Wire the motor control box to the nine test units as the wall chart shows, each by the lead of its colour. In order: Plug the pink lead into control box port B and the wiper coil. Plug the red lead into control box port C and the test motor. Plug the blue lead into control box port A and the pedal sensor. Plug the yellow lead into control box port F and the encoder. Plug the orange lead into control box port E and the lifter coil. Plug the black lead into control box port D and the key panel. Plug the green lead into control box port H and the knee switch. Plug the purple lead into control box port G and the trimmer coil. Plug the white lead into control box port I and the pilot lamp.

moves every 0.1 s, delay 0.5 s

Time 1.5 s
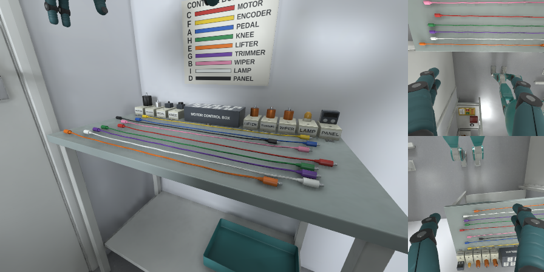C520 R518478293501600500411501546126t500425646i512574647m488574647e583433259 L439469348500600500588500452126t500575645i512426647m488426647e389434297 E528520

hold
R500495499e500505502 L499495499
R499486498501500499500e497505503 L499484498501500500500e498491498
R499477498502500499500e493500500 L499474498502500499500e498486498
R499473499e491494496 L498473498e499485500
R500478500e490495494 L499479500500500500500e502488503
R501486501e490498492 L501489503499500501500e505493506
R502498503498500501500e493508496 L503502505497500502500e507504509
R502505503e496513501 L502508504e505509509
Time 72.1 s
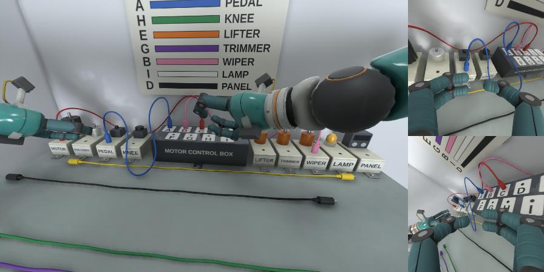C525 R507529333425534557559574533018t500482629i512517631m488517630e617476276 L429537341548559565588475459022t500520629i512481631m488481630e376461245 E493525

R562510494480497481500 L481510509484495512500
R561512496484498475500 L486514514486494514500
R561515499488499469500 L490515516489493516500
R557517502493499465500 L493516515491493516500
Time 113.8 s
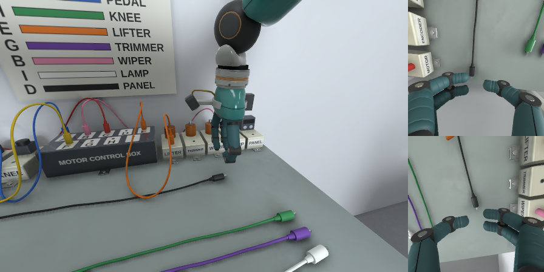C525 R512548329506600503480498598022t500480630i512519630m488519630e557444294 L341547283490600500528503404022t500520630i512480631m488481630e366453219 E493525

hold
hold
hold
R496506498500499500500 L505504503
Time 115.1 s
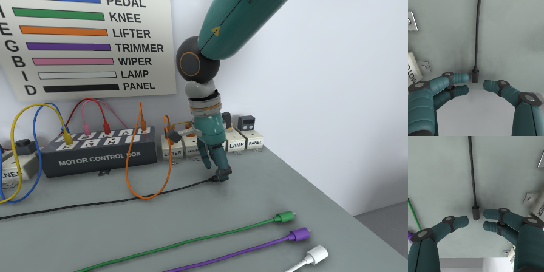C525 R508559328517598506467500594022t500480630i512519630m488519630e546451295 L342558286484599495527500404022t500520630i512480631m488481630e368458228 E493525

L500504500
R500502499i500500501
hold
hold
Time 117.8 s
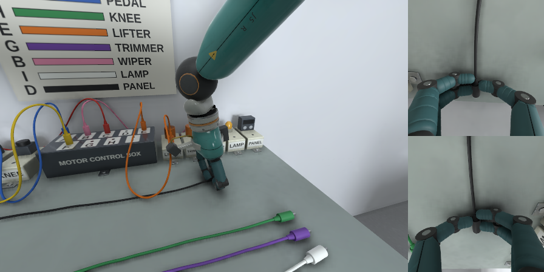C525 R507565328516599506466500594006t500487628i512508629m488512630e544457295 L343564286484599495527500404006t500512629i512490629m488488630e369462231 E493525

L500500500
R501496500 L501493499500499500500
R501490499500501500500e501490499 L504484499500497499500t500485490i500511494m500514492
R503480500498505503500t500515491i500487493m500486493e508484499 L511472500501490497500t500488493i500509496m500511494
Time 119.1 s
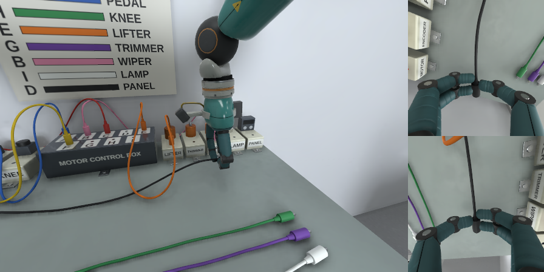C525 R511547328501600495491505599006t500487629i512508631m488512631e561444294 L358541288501600498561498421006t500512629i512490630m488488631e367451220 E493525

R518464507502517517500 L546467524509488471500
R519466510503516518500 L547471526508490470500
R522469514505516518500 L548476530508490471500
R526475518506517518500t500513491 L548480533507490472500
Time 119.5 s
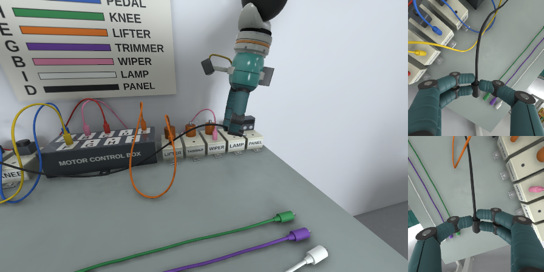C525 R516529329476597493520512597006t500487629i512508631m488512631e582436289 L378523295532594512579481441006t500512629i512490630m488488631e367447215 E493525

R528483524508517518500t500513492 L548485536507489476500
R529493530511517517500i500488493 L549490539506488481500e503508521
R526505535513518515500i500489494 L549496542507485488500e505506524
R522515538514520514500i500488493 L547501544507482495500
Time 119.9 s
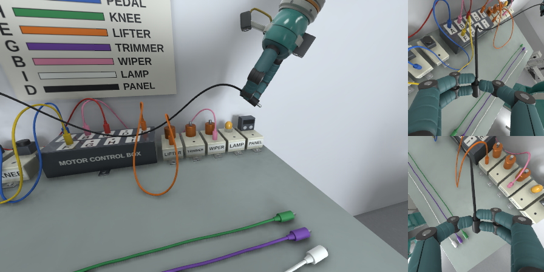C525 R523513333452587506540516590006t500487629i512508631m488512631e602434279 L399508305564571530574453451006t500512629i512490630m488488631e367448216 E493525

R516522538516521512500t500515490i500487492m500486492 L543507545509479503500
R510529535518521510500t500517489i500485491m500485491 L540512545510476509500
R503531530518519508500e492527516 L534515543511474514500
R500531525517518506500e487530520 L526518540512474517500e529498550
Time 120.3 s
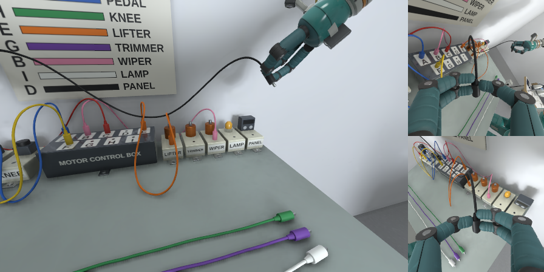C525 R533507342437573527555517581006t500487629i512508631m488512631e614438272 L418501319577547544564436457006t500512629i512490630m488488631e368450222 E493525

R499531520516517504500e482531521 L518523537513474520500e535508553
R497531516515516503500 L512530533514474523500e542519557
R495528514515515503500 L508531529515475524500e549528555
R495531510514514502500 L505538524514475524500
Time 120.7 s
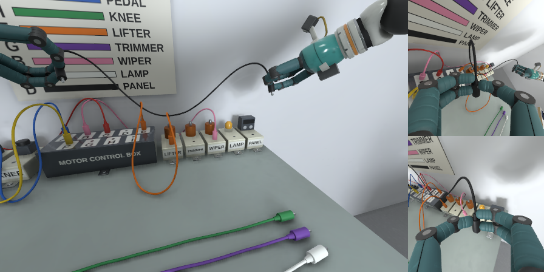C525 R541515359439551561575512565006t500487629i512508631m488512631e617449273 L436503339559541570575441470006t500512629i512490630m488488631e372452235 E493525

R496525508512511501500 L503535518514478522500
R497525504507506500500 L502536512511483519500
R498520503503503500500t500515490i500487492m500486492 L500530507508490512500
R498516502t500512493i500489494m500488494 L500524504504496505500
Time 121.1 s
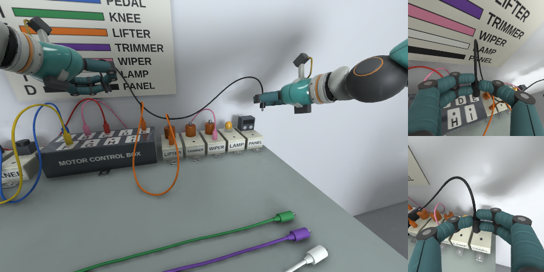C525 R541527369454530584588505546006t500487629i512508631m488512631e610462281 L444512355518536592594468494006t500512629i512490630m488488631e386454257 E493525

R499510501 L499516502501499502500t500485490i500512493m500514492
Lt500488492i500509495m500512494
hold
hold
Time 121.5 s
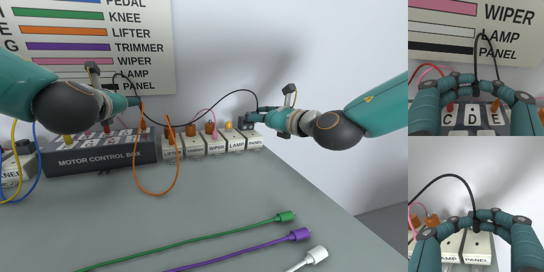C525 R540539373468514594595500532006t500487629i512508631m488512631e600479287 L445529364478516596597498523006t500512629i512490630m488488631e410475275 E493525

R500503500500500501500 L501503498500500504500
R500505499501500502500 L501505497500500507500
R500506499501500502500 L501508498500500505500
R499506500 L501509499500500502500
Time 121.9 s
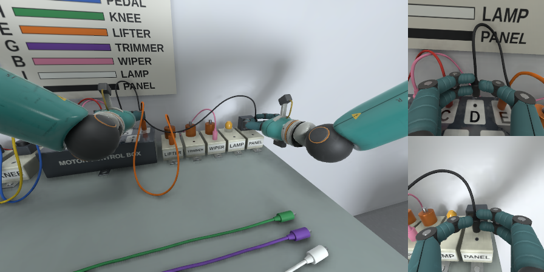C525 R540543374469514594595500532006t500487629i512508631m488512631e599481287 L444534365475514596597500525006t500512629i512490630m488488631e412478275 E493525

R499507500 L500509499
R500507500 L500507500
R501505500 L500505500
R500505500 L500506500t500487491i500510494
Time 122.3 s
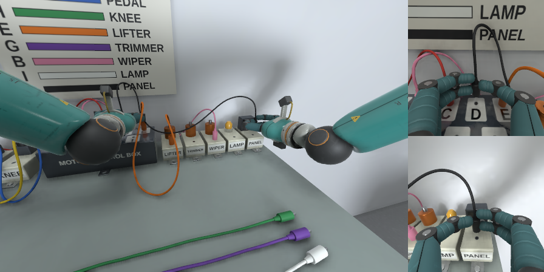C525 R540544373468513594595501532006t500487629i512508631m488512631e599483287 L444536364475512596597506525006t500512629i512490630m488488631e413480276 E493525

R500505500 L500507500t500485490i500511493m500514492
R500506500 L500508500t500484489i500513493m500515492
Rt500514491i500487492m500487492 Lt500483488i500513492m500516491
Rt500516489i500486491m500486491
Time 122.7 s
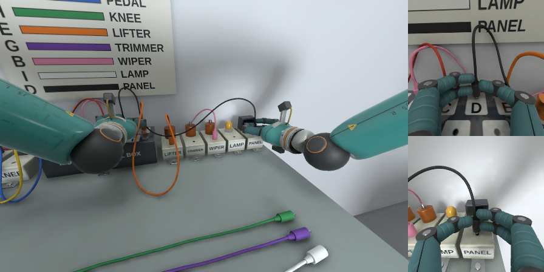C525 R540547373468512594595502532006t500487629i512508631m488512631e598485287 L445539364474512596597506525006t500512629i512490630m488488631e414482276 E493525

Rt500517488i500485490m500484490
hold
L500504500
Ri500485491 L500499500
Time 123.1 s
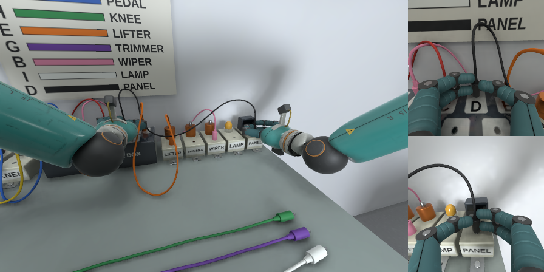C525 R540548374468512594595502532006t500487629i512508631m488512631e598486287 L445540364474511596597506525006t500512629i512490630m488488631e414483276 E493525

L500494500
L500489501
L500486501t500484490i500512494m500515492
L500492500t500485490i500511494m500514492
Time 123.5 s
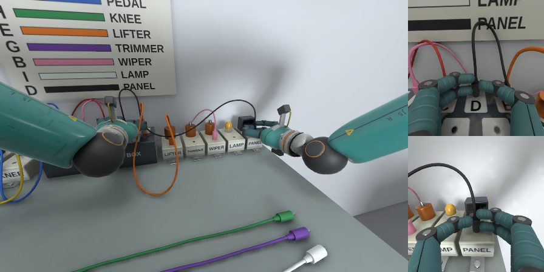C525 R540548374468512594595502532006t500487629i512508631m488512631e598486287 L445540364474512596597506525006t500512629i512490630m488488631e414483276 E493525

Lt500487492i500509495m500512493
hold
hold
L500501501500500499500
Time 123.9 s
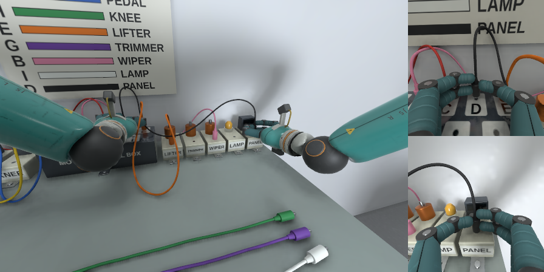C525 R540548374468512594595502532006t500487629i512508631m488512631e598486287 L445536364475512596597507525006t500512629i512490630m488488631e413480276 E493525

L500502501
L499503501500500499500
L500503501
L500504501
L500505501
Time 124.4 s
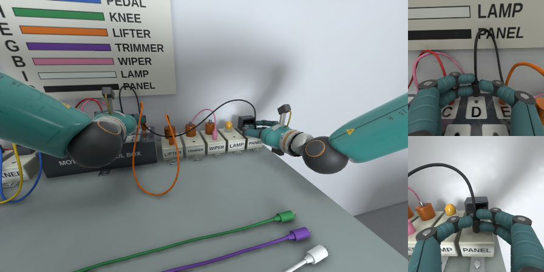C525 R540548374468512594595502532006t500487629i512508631m488512631e598486287 L445536364475512596597506525006t500512629i512490630m488488631e413479276 E493525

L500506500
L500506500
L500506500
L500505500
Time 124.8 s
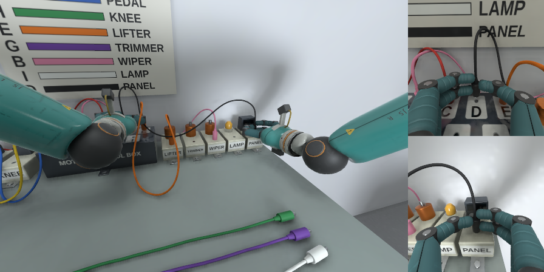C525 R540548374468512594595502532006t500487629i512508631m488512631e598486287 L445537365475512596597505525006t500512629i512490630m488488631e413480276 E493525

Li500510494m500513493
Lt500485490i500512494m500514492
Lt500483488i500513492m500515491
Lm500516491
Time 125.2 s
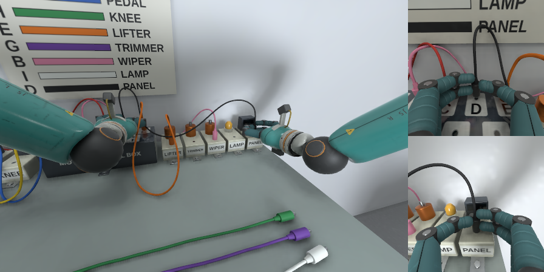C525 R540548374468512594595502532006t500487629i512508631m488512631e598486287 L444539365475512596597505525006t500512629i512490630m488488631e414482276 E493525

hold
hold
R500506500 L500508500
R500509500 L500512500
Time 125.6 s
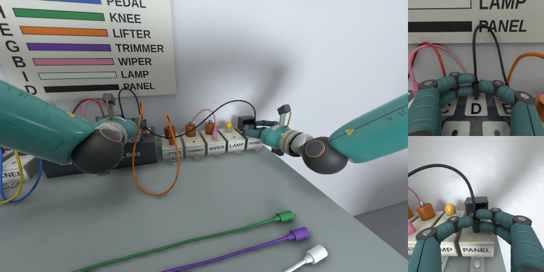C525 R540548374468512594595502532006t500487629i512508631m488512631e598486287 L444539365475512596597505525006t500512629i512490630m488488631e414482276 E493525

R500512500 L500516500
R500515500 L500516501
L500515500
L500510500
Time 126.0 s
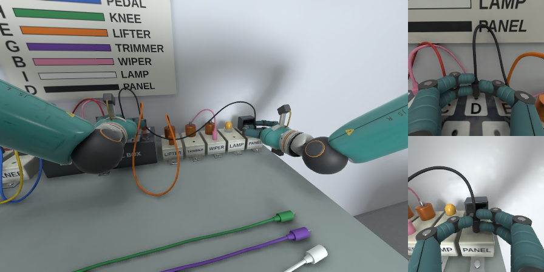C525 R540548374468512594595502532006t500487629i512508631m488512631e597487287 L444539365475512596597505525006t500512629i512490630m488488631e414483276 E493525

R500506499 L500506501
R500503499 L500501501
R500501500 L500498501
R500499500 L499497501
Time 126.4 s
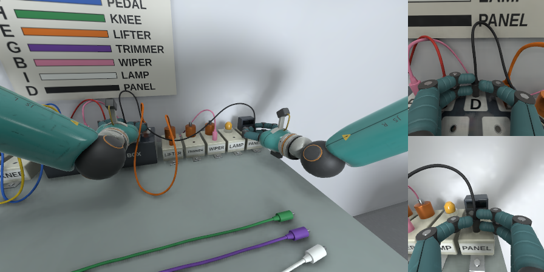C525 R540550374468511594595502532006t500487629i512508631m488512631e596489288 L445541365474511596597505525006t500512629i512491630m488488631e415485276 E493525

L500497501
L500497501
Rt500514491i500488493m500487493
Rt500512493i500489494m500488494
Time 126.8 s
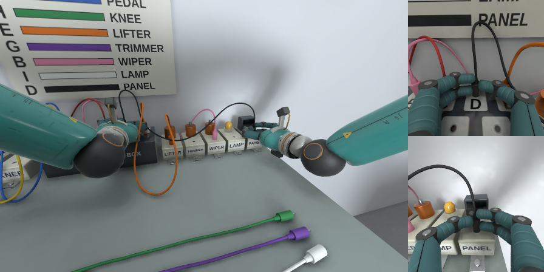C525 R540549374468512594595502532006t500487629i512508631m488512631e597487287 L445541365475513596597505525006t500512629i512491629m488488631e414483276 E493525

R500499499t500514492i500488493m500487493
Rt500516490i500486492m500486492
Rt500517488i500485490m500484490
L500504500
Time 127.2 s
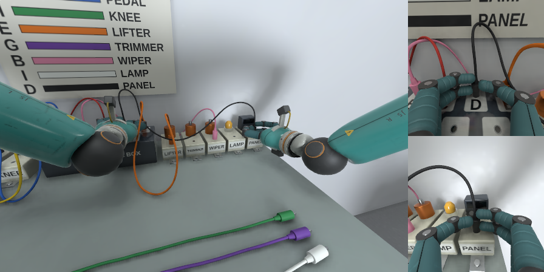C525 R540549373468513594595502532006t500487629i512508631m488512631e598487287 L445540364475513596597505525006t500512629i512491630m488488631e414483276 E493525

Rt500517488 L500509500
L500514499
L500518499
R500502500 L500518499
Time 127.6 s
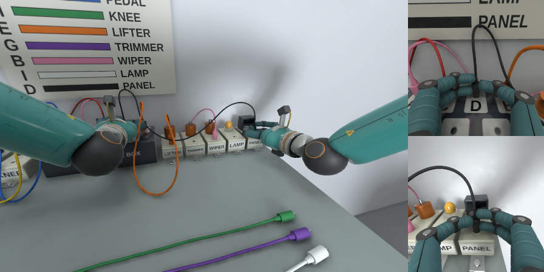C525 R540549373468513594595502532006t500487629i512508631m488512631e598487287 L445540364475512596597505525006t500512629i512491630m488488631e414483275 E493525

hold
L500509499
L500503499
Rt500516489i500486491m500485491 L500500500
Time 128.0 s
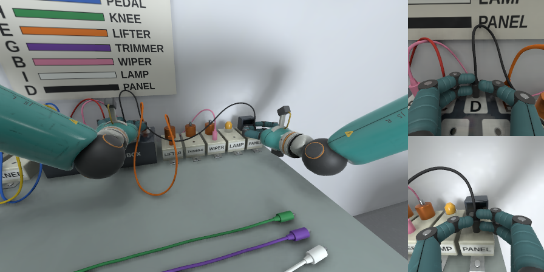C525 R540549374468512594595502532006t500487629i512508631m488512631e597487287 L444541365474510596597505525006t500512629i512491630m488488630e415485276 E493525

Rt500513492i500488493m500487493 L500499500
Rt500515490i500487492m500486492
Rt500517489i500485491m500485491
Rt500516489i500486491
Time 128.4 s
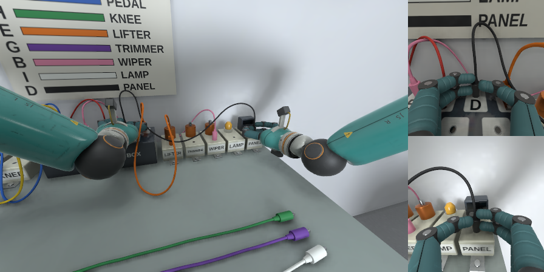C525 R540549374468512594595502532006t500487629i512508631m488512631e597487287 L444541365475512596597505525006t500512629i512491630m488488631e415485276 E493525

Rt500513492i500489493m500488493
Li500513493
R500502500t500508495i500494496m500493496 Lt500488492i500509495m500511494
R500503500t500499499i500503498m500501498 L500501500t500497497i500500499m500503497
Rt500493501i500510499m500506499 Lt500504500i500495501m500497500
Rt500492501i500511499m500507499 Lt500505500i500494501m500496500
Rt500493501m500507500 Li500494501
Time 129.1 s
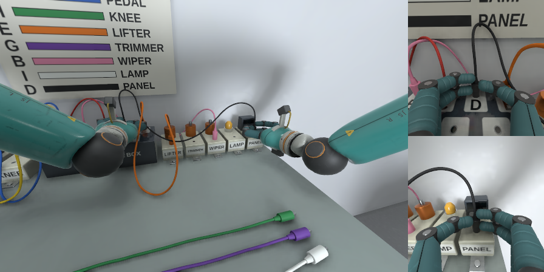C525 R540549373468512594595502532006t500487629i512508631m488512631e598487287 L445541364475512596597505525006t500512629i512491630m488488631e414483275 E493525

R500500499t500497500i500504501m500503501 L500501499t500503501m500497500
R501500496m500501500 L502500493t500503501i500499500m500499500
R503499492 L504498484
R505496486t500501500 L505493473500501499500t500500501e491490498
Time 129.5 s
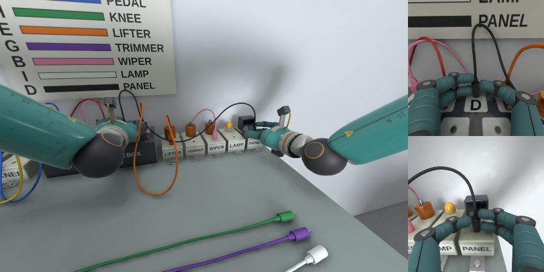C525 R540549373468512594595502532013t500484629i512513630m488515630e598487287 L445541364475512596597505525010t500514629i512488630m488486631e414484275 E493525

R507493480499499500500 L504487464500502498500t500499500
R511488474495496500500e523476492 L496482455499506495500
R514483470489492499500 L486481449497510491500
R515477468482486498500 L476483448497512490500
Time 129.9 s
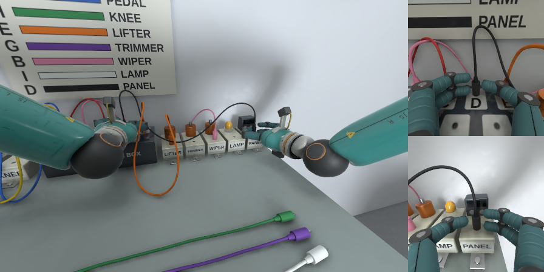C525 R540549372468513594595502532023t500479630i512519631m488520631e598487287 L445540362475512596597505525017t500518630i512484631m488484631e414483275 E493525

R515475467476481497500 L471488450496513490500
R514477467475479496500 L468494454495514491500
R512479468477479494500 L467497457495514491500
R511482467479479491500 L464499457494514493500
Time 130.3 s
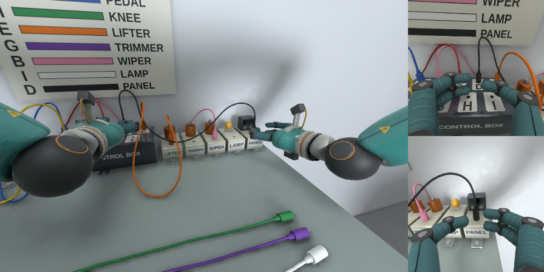C525 R545544361463520591593504537022t500480630i512519631m488519630e608477282 L444533343484516597599498516016t500517630i512484631m488484631e399473269 E493525

R510484464480478487500e521495470 L461501454491515494500
R506488463483477483500 L458502452488514496500e470478412
R501492465487478480500 L457503452486512498500e479481410
R493499469490479479500 L457506454484509500500
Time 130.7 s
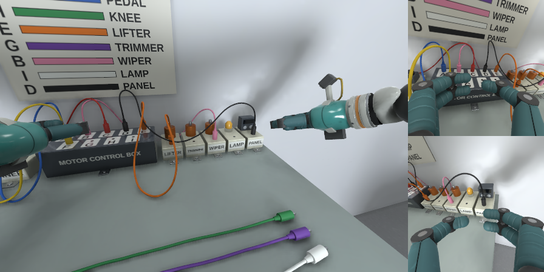C525 R549536348445546569582514556022t500480630i512519631m488519630e620460272 L433530325503522597599487500016t500517630i512484631m488484631e383465255 E493525

R490503475493480478500 L459504458482507502500
R489507478494481477500 L462505461480504504500
R487509479496481477500 L462506463477500506500e508488452
R485510480497481477500 L464506464476497506500e509492461
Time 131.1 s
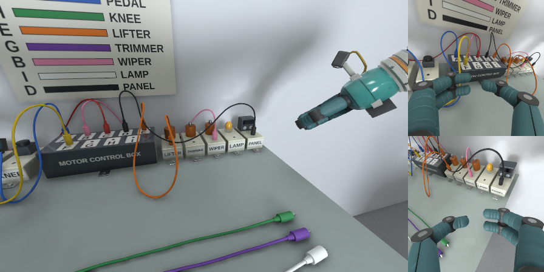C525 R552531330442575531562515577022t500480630i512519631m488519630e628454261 L415531303526536589596477481016t500517630i512484631m488484631e365454214 E493525

R485513480498479476500 L465508462473495506500e508491474
R484516480499477476500 L463511460469492507500e506490486
R487521479499476478500 L462515461468489508500e503494498
R489521480499475480500 L464516465469487509500e499498509
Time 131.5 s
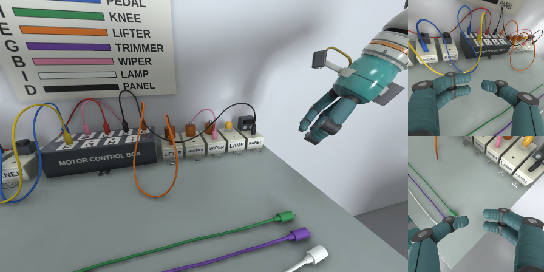C525 R548534319464593511540505591022t500480630i512519631m488519630e621449269 L398533285528562573596477483016t500517630i512484631m488484631e367446189 E493525

R493520483500477484500 L470519469472487507500e495502517
R496519487500481488500 L476521475476488506500
R498516491500486491500 L484520483482491504500
R499513494500490494500 L490517489487494503500
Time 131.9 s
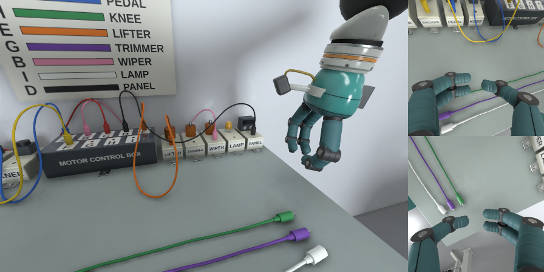C525 R543541310496600502508498600022t500480630i512519631m488519630e606448282 L382538268514589543599484503016t500517630i512484631m488484631e370443181 E493525

R499507498500494497500 L495509495493497502500
L499503498
hold
hold
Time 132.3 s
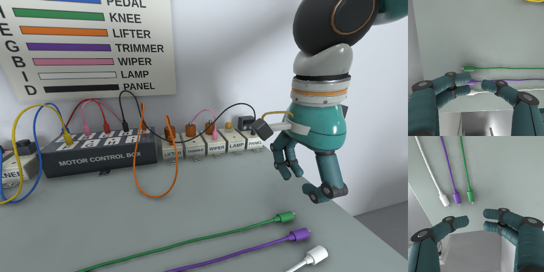C525 R541549304513599503481499598022t500480630i512519631m488519630e596450288 L371546257501599514598496522016t500517630i512484631m488484631e368444187 E493525

R497502499501513502500 L502503503t500503500i500497500m500497500
R493504498502526504500 L503506506
R492505497503535505500 L504507506
R492505497503540506500e502505500 L504506506
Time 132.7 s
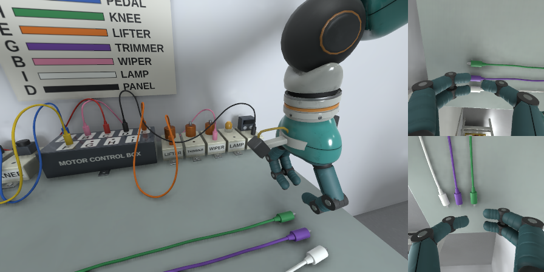C525 R541551304517598505473500596022t500480630i512519631m488519630e592452290 L369549255499600505597500526016t500517630i512484631m488484631e367445192 E493525

R492504497503542506500e503504500 L504506505
R493505497503543506500e505505499 L503506505
R493506497504543506500 L503506505
R493505498504542506500 L503506505
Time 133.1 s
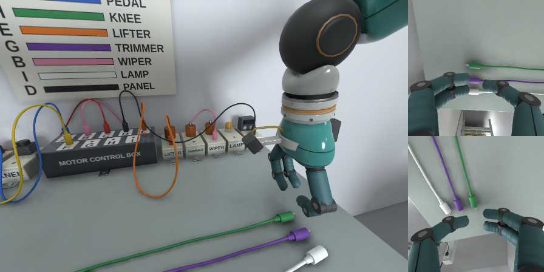C525 R539552303514599503498498600022t500480630i512519631m488519630e592453290 L370551256499600505597500526021t500520630i512482631m488482631e367446194 E493525

R493507497504542506500 L503508505
R494509497503541506500 L503509505
R494512498502529505500 L502512503
R496514499502516503500 L502514502
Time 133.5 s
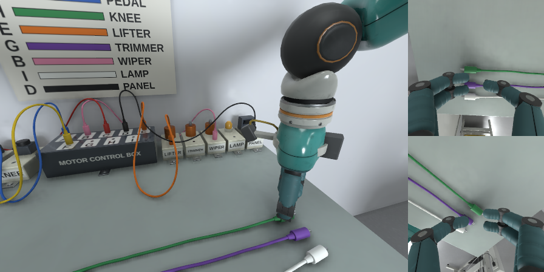C525 R536554302507600501558496581022t500480630i512519631m488519630e593455290 L372553259499600505597500526022t500520630i512481631m488481631e366447197 E493525

R498512499e495506503 L501512501
R499508500 L500508500
R499505500500500500500 L499505500
R500504500 L500503501
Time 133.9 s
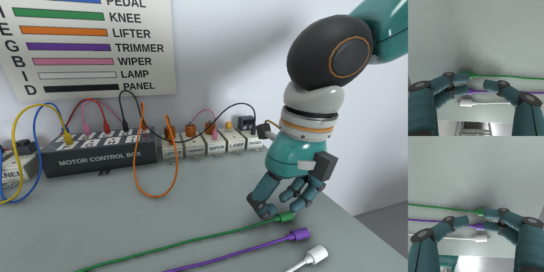C525 R532558301499600504595500531022t500480630i512519631m488519630e596461290 L373558261499600505597500526022t500520630i512481631m488481631e365450202 E493525

R500502503 L499502502
R499502506m500500501 L499501505
R497501509 L498500508
R496501512 L497500510
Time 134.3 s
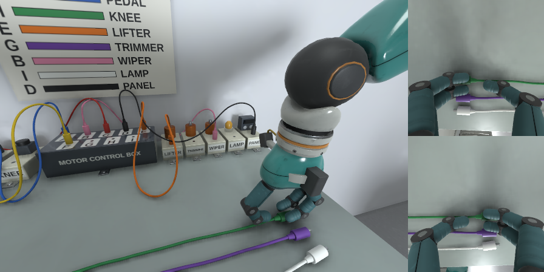C525 R532562300498600505597500526022t500480630i512519631m488519630e595462291 L373561261499600505597500526022t500520630i512481631m488481631e365451204 E493525

R497501511m500501502 L497500509
R498500509 L498500507i500499500
R499497506 L499497504
R500493503500499500500 L500492502500501500500
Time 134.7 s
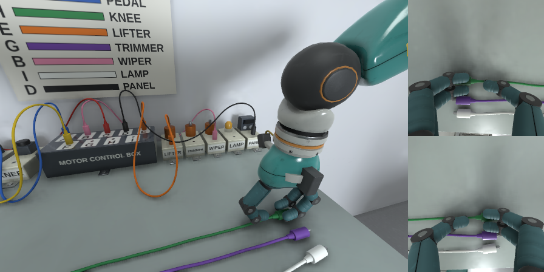C525 R531562303499600505597500526022t500480630i512519631m488518630e593463291 L373562263499600505597500526022t500520630i512481631m488481630e365452206 E493525

R501487501499493499500m500501501 L499486500499507500500
R503483500499484498500m500500499 L497484499498515501500
R504485501498472496500 L496486499496527502500
R505490502497463494500 L496490499494537503500
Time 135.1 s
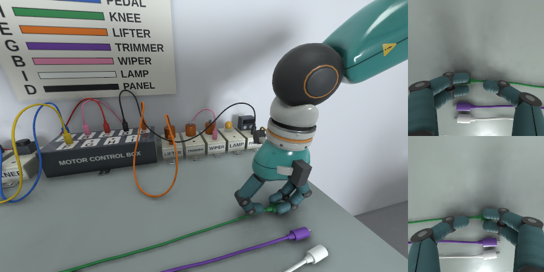C525 R530562306499600505597500526021t500480630i512519631m488518630e592463292 L372562266499600505597500526022t500520630i512481631m488481630e365452208 E493525

R505493502496459494500e493491502 L495493500494541504500
R505494502496458494500e493491501 L494494499494542503500
R506494502497458494500e494493501 L494495499494542503500
R507495502497458494500e495494501 L493495499494542503500
